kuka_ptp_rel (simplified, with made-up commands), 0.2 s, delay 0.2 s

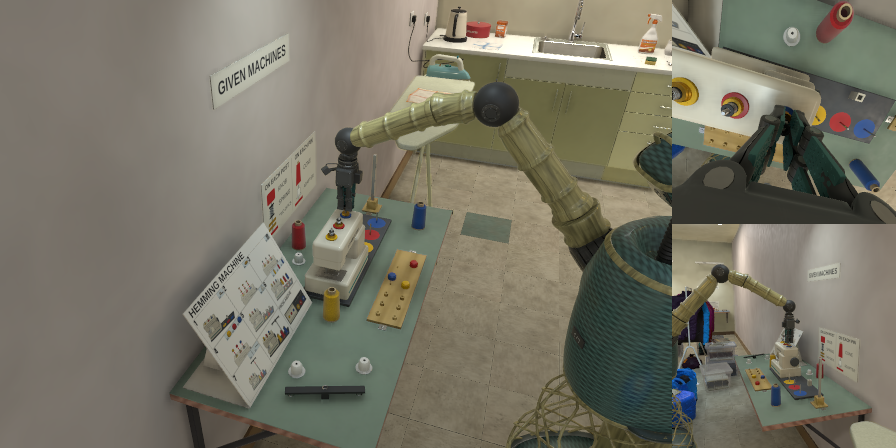R joints 144 13 -29 82 8 -60 -11, 755 -599 1008, 1 0 -100, -41 -91 -1, 10. Torso joints 509. Base. Camera 921 980 1933, -7 -84 -54, -100 7 2

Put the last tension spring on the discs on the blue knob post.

PTP_REL {A1 -0.24, A2 0.10, A3 0.10, A4 0.17, A5 0.03, A6 0.44, A7 -0.02}
GRIP(0.0)
